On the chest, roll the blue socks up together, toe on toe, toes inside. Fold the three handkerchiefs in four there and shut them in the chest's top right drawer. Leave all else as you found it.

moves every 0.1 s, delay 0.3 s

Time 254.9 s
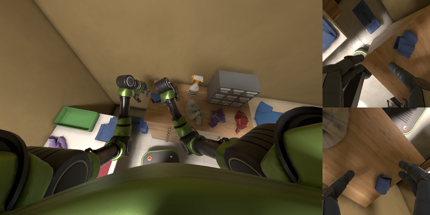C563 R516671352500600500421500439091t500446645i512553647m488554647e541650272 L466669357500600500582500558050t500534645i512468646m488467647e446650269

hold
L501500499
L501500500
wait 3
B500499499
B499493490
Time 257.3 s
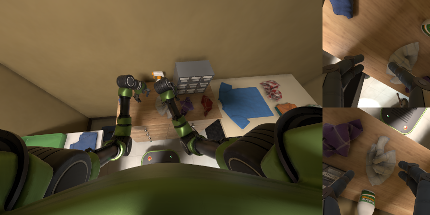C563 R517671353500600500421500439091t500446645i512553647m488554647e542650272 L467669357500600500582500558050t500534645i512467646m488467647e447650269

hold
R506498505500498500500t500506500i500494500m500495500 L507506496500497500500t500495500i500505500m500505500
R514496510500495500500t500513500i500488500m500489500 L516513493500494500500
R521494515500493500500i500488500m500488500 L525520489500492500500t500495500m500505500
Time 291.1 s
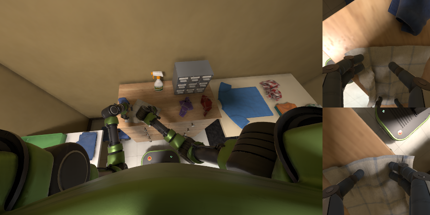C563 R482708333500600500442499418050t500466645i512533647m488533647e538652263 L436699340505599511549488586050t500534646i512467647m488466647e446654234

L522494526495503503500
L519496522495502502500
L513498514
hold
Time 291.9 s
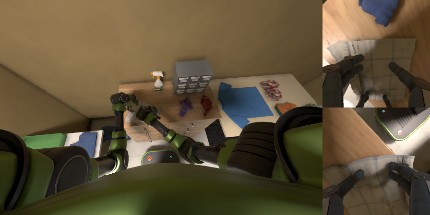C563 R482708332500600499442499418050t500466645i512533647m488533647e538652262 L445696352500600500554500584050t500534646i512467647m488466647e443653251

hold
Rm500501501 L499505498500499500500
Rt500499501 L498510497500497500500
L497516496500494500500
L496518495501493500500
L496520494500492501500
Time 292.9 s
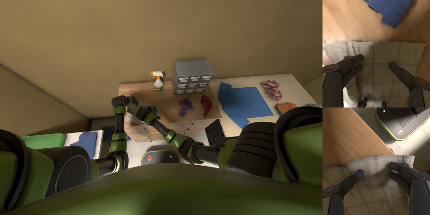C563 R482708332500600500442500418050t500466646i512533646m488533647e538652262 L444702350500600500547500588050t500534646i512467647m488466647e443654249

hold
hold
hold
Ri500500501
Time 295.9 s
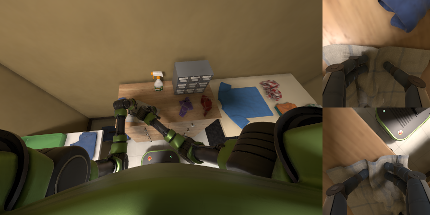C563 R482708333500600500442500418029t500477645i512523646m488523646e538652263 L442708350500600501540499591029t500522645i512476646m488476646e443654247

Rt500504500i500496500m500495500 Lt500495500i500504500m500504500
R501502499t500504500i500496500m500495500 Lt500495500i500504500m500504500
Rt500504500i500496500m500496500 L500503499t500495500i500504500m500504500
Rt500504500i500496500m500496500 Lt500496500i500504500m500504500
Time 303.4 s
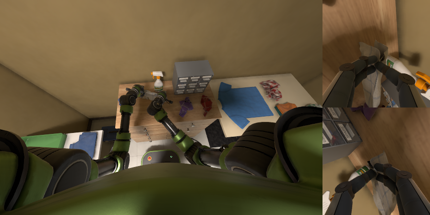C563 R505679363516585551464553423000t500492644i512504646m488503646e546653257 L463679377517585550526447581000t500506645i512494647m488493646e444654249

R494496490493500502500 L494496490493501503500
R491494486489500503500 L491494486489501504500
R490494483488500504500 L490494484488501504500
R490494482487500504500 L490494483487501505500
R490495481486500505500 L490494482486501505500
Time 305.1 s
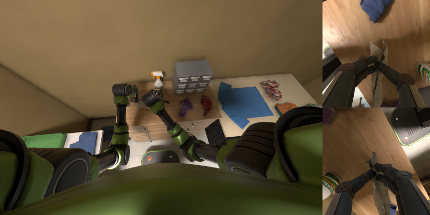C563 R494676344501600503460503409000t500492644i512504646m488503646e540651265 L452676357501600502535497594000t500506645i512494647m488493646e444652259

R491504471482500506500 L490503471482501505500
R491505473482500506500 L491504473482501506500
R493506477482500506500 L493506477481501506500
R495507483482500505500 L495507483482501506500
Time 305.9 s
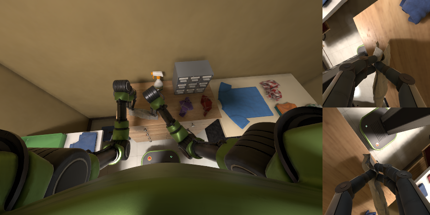C563 R488678327489593465462464415000t500492644i512504646m488503646e538650269 L446678341489593464535537586000t500506645i512494647m488493646e444651265

R508524520492500503500 L507524520492500502500
R508523521493501502500 L508523521494500502500
R508522521495501502500 L507522521495500502500
R507521520496500502500 L507520520496500502500
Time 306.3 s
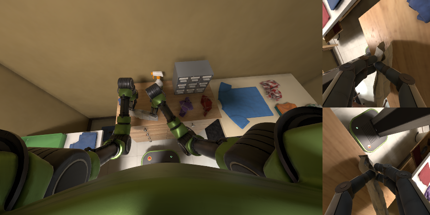C563 R488683328485587452464450421000t500492644i512504646m488503646e537649273 L446683342485586451533551580000t500506645i512494647m488493646e445649272

R508520520496500502500 L507519520496500501500
R507519520496500502500 L507518520497500501500
R508517520496500501500 L507517520497500501500
R507517520497500501500 L507517520497500501500
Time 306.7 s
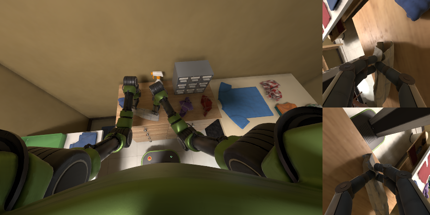C563 R490690335483582446465444425000t500492644i512504646m488503646e537648278 L448690349483582445532557576000t500506645i512494647m488493646e446645280

R507515520498500501500 L507516520497500501500
R507515520498500501500 L507515520498500501500t500480489
R507514520 L507513519499500501500
R507513519 L506512519499500501500
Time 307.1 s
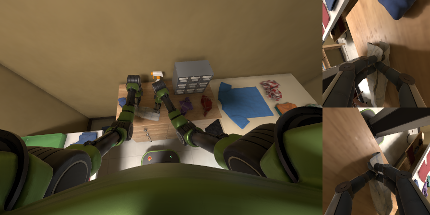C563 R492696341482579442466440428000t500492644i512504646m488503646e536645284 L450696355482579442531561573000t500506645i512494647m488493646e448641288

R507512518499500500500 L506511518
R506511518 L506511519499500500500
R506510518499500500500 L506511518
R506509517499500501500 L506509517499500500500
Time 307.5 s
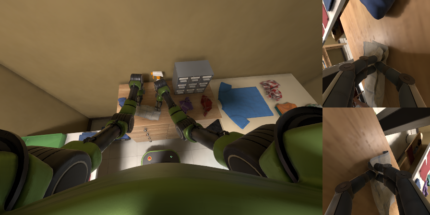C563 R494701348481578440466438429000t500492644i512504646m488503646e535642290 L452701361481577440530563571000t500506645i512494647m488493646e449635297

R505506512 L504506511
hold
hold
L500499499
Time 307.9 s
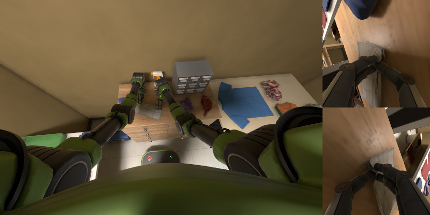C563 R496705354481577439467437430000t500492644i512504646m488503646e534639296 L454705367481576438530564570000t500506645i512494647m488493646e451627306

hold
hold
hold
hold
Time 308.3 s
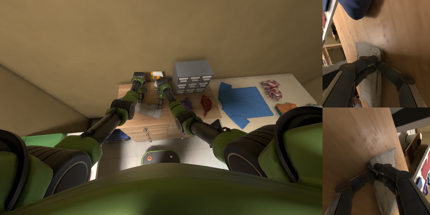C563 R497706355480577439467436430000t500492644i512504646m488503646e534637297 L455706369481576438530565570000t500506645i512494647m488493646e451623309

hold
hold
L499498497
hold
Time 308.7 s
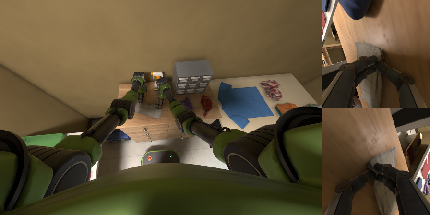C563 R497706356480577439467436430000t500492644i512504646m488503646e534637297 L455706369481576438530564570000t500506645i512494647m488493646e451623310

hold
L500499498
hold
hold
R502501501507501501500t500516492i500488494m500489494 L501500500507501500500t500483491i500514493m500512494
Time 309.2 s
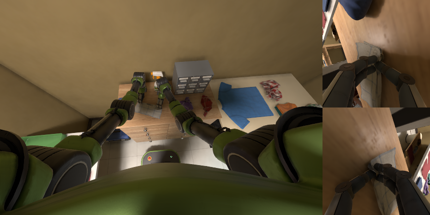C563 R497706355481577439467436430000t500492644i512504646m488503646e534638297 L455706369481576438530564570000t500506645i512494647m488493646e451624309

R503502503514502501500t500502497i500502498m500503498 L501501501514502500500t500499497i500500497m500499498
R504501503520502499500t500485501i500518501m500519501 L502501500520502498500t500517500i500484500m500484500
R503499502523501495500t500479502i500523501m500524501 L501499500523501495500t500523501i500479500m500479501
R502498501524501492500t500480502i500522501m500523501 L501498499523500492500t500522502i500480501m500481501
R501499502524501490500i500512500m500512500 L500499500523500491500t500512501i500489500m500490500
R501502502523500490500t500490501i500504500m500504500 L501501501523500491500t500509501i500496500
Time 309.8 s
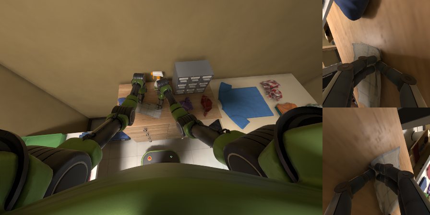C563 R498706356479583448466444424001t500489643i512508646m488508645e536641292 L455706370480583447531556577001t500509644i512491645m488490645e451631301

R501503503522500490500t500491501 L501502503522500491500t500507501m500499500
R502502503521500491500 L501502503521500492500t500507501
R502502502519500492500 L502502502519500492500
R502502502516500494500 L502502502516500494500
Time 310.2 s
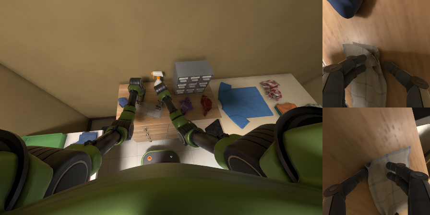C563 R498706359488595471461469413038t500473645i512528647m488529646e537646282 L455706372488595470536532588037t500527645i512472646m488472646e448642287

R501502502512500495500t500499501 L502501502513499495500t500499500
R501501503508500497500t500503500 L501501503509499497500t500497500
R502501504505500498500t500504500 L502501503505500498500
Lt500497500
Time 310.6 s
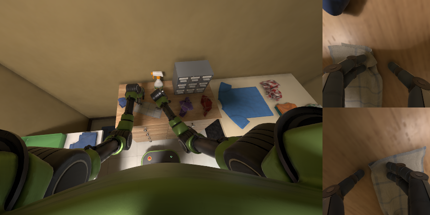C563 R499707360497600492459491409044t500467645i512528647m488528646e539649274 L456707373497600491537510592044t500533646i512472646m488472646e446647275

Rt500502500
hold
hold
hold
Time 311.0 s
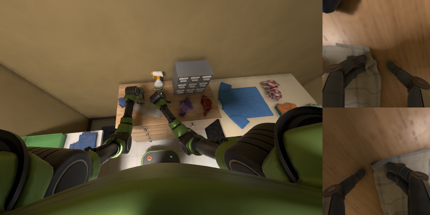C563 R500708361500600499459499409042t500470646i512528647m488528646e539650272 L457707374500600498537502593041t500530646i512472646m488472646e445649272

hold
L500500500
Ri500500499
hold
L501499500
hold
Ri500500501
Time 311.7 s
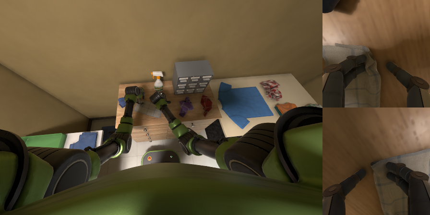C563 R500708361500600500459499409041t500470646i512528647m488528646e539650272 L457708374500600499537501593040t500529646i512472646m488472646e445649272

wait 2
R500492499 L500492499
R500485499 L500485499
R500478499 L500478499500501500500
R501476499500501500500 L500476498500502500500
R502475497500502500500 L501475497500505500500
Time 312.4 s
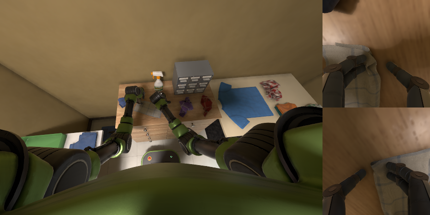C563 R500707361500600500459499409041t500470646i512528647m488528646e539650272 L457707374500600499537501593040t500529646i512472646m488472646e446648272

R504474496500503500500 L502474495500508500500
R506474493500504499500 L503474492500510500500
R509474491500505499500 L503474489500511500500
R511475488500505500500 L504475486500512500500
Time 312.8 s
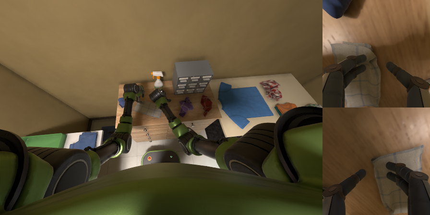C563 R500700361500600500458500409041t500470646i512528647m488528646e539650272 L457699374500600499540501592040t500529646i512472646m488472646e445648272

R514476486500505500500 L505475483500512500500
R516477483500505500500 L506477480500511499500
R518478482500505500500 L507478478500511499500
R520480481500505500500 L507480476500511500500
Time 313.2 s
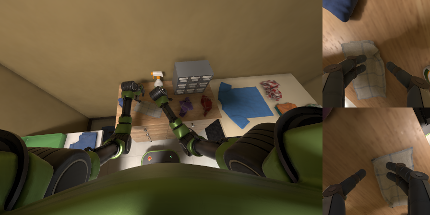C563 R502692359500600500454500411041t500470646i512528647m488528646e540650271 L458692371499600499551501586040t500529646i512472646m488472646e445649271

R521482480500504499500 L507482475500510500500
R521484480500504499500 L508484475500510500500
R519487481500504499500 L507486477500509500500
R514491486 L505491483
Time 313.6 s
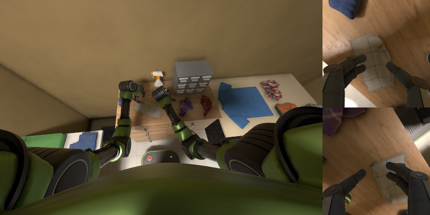C563 R507686354500600500450500414041t500470646i512528647m488528646e542651267 L459685366500600500560500580040t500529646i512472646m488472646e445650268

R508495491 L503495490
hold
hold
hold
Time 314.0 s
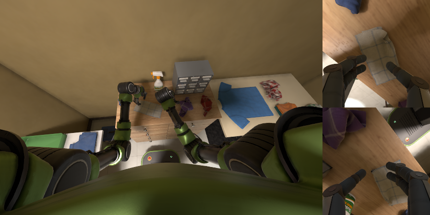C563 R513681348500600500446501416041t500470646i512528647m488528646e545652263 L461681358500600500568500574040t500529646i512472646m488472646e445651263

L502502498500506500500t500501500i500499500m500499500
L505504497500511500500
L507508497500517500500
L508509497500520499500
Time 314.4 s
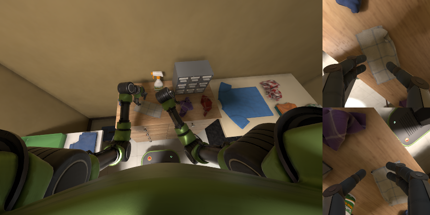C563 R514681348501600500445500416041t500470646i512528647m488528646e546653262 L462681358500600499568501573040t500529646i512472646m488472646e445651263

L509511497500522499500
L509512497500523500500
L510514497500523500500
L510514497500524500500
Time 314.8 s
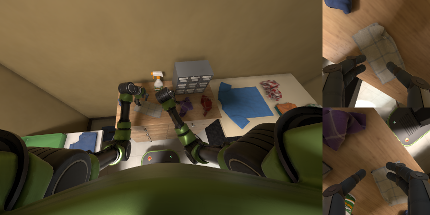C563 R514681348501600500446500416041t500470646i512528647m488528646e546653262 L464683357500600499580501560041t500530646i512471646m488471646e445651264

L511516497500525500500
L511516497500526500500
L511517498500526499500
L511517498500525499500
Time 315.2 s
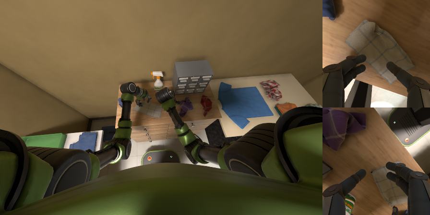C563 R514681348501600500446500416041t500470646i512528647m488528646e546653262 L467688356500600499593501538042t500530646i512471646m488471646e445651265

L510517498500525499500
L510518498500524500500
L510517498500523500500
L510517499500522500500
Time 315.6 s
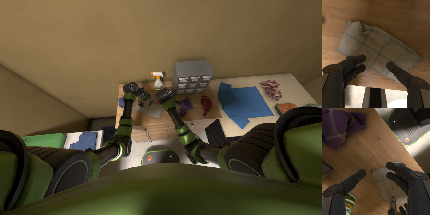C563 R514681348501600500446500416041t500470646i512528647m488528646e546653262 L470693356500600499599500511042t500530646i512471646m488471646e446650268

L509517499500521500500
L508516499500519500500
L505511499500513500500
L503506498
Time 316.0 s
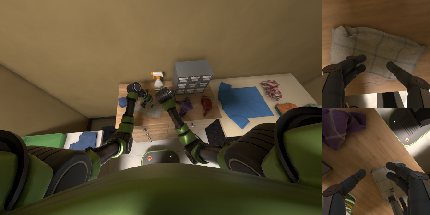C563 R514681348501600500446500416041t500470646i512528647m488528646e546653262 L473699356500600499599500485042t500530646i512471646m488471646e447649272

hold
hold
hold
L500504500500501500500
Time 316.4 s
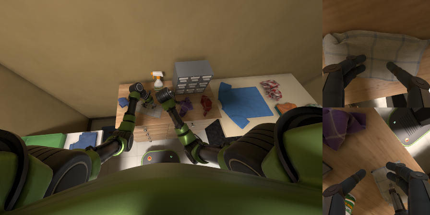C563 R514681347501600500446500416041t500470646i512528647m488528646e546653262 L475703355499600499596500472042t500530646i512471646m488471646e448647275

L499509500
L499513501500502500500
L499513500
L499509500
hold
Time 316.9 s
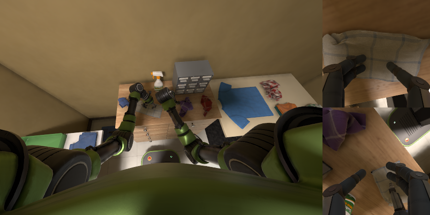C563 R514681348501600500446500416041t500470646i512528647m488528646e546653262 L475704356500600499596500471042t500530646i512471646m488471646e448647275

hold
hold
hold
L501500499
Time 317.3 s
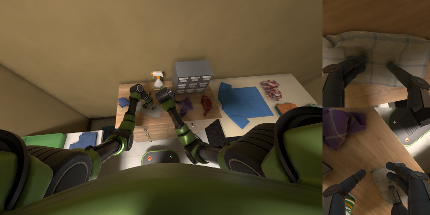C563 R514681347501600500446500416041t500470646i512528647m488528646e546653262 L474707356500600499595500469042t500530646i512471646m488471646e448647276

L501501499
L500502499
L500503499
L500504499
L500503499
Lt500501500
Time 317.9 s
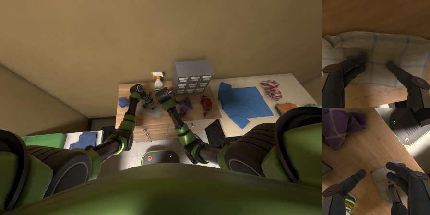C563 R514681348501600500446500416041t500470646i512528647m488528646e546653262 L474708356500600499595500469041t500530646i512471646m488471646e448647276

L500502499
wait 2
Lt500496500i500503500m500504500
Li500504500
Lt500495500m500504500
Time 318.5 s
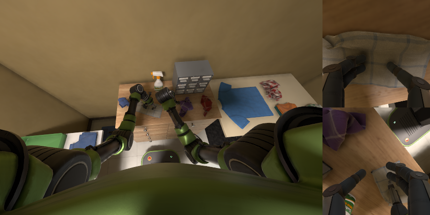C563 R514681348501600500446500416041t500470646i512528647m488528646e546653262 L474708356500600499595500469042t500530645i512471646m488471646e448647276

Lt500495500i500504500m500504500
Li500504500m500504500
Lt500496500i500504500m500504500
L499503498t500496500i500504500m500504500
Lt500496500i500504500m500504500
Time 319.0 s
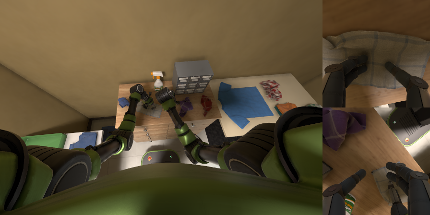C563 R514681348501600500446500416041t500470646i512528647m488528646e546653262 L474708356500600499595500469034t500526645i512475646m488475646e448647276

Lt500496500i500504500m500504500
L500502498t500496500i500504500m500504500
Lt500496501i500504501m500504501
Lt500496501i500504501m500504501
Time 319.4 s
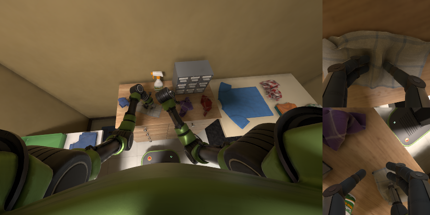C563 R514681348501600500446500416041t500470646i512528647m488528646e546653262 L474708356500600500595500469026t500522645i512479646m488479646e448647276

L500503499t500496500i500504500m500504500
Lt500495500i500505500m500506500
Lt500495500i500505500m500506500
L499502498t500495500i500505500m500505500
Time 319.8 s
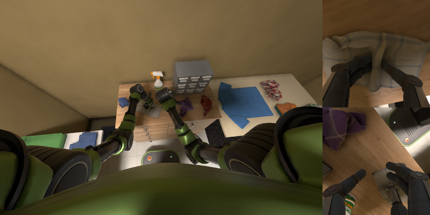C563 R514681348501600500446500416041t500470646i512528647m488528646e546653262 L474708356500600500595500469017t500517646i512484647m488483647e448647276

Lt500499500i500506500m500506500
Li500506500m500506500
Li500506499m500506499
L500503498i500507499m500507499
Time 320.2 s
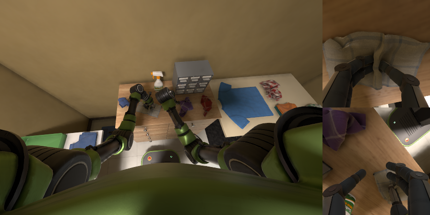C563 R514681348501600500446500416041t500470646i512528647m488528646e546653263 L474708356500600500595500469009t500514646i512487647m488488647e448647276

Li500506499m500507499
Li500505500
L500502498i500505500m500506500
Lt500491497i500506498m500507497
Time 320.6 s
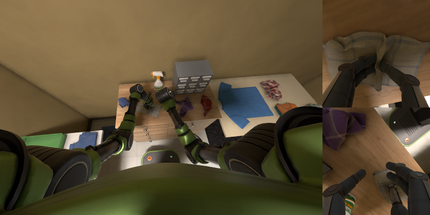C563 R514681348501600500446500416041t500470646i512528647m488528646e546653262 L474708356500600500595500470004t500514646i512493647m488493647e448647276

Lt500482492i500511493m500513493
L500503498t500476488i500516491m500517490
hold
L500502498i500515492
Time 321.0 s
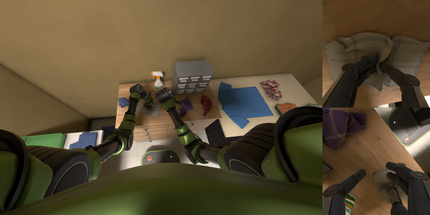C563 R514681348501600500446500416041t500470646i512528647m488528646e546653262 L474708356500600500595500469000t500514646i512497647m488497647e448647276

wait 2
L500498498
L500493498
L500488498
L500483499501500500500
L500482499
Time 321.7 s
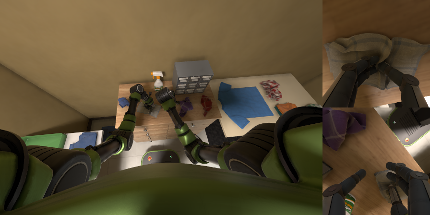C563 R514681348501600500446500416041t500470646i512528647m488528646e546653262 L474708356500600500595500469000t500512645i512498646m488498646e448647276

L500481499
L500482499
L500484499
L500489499
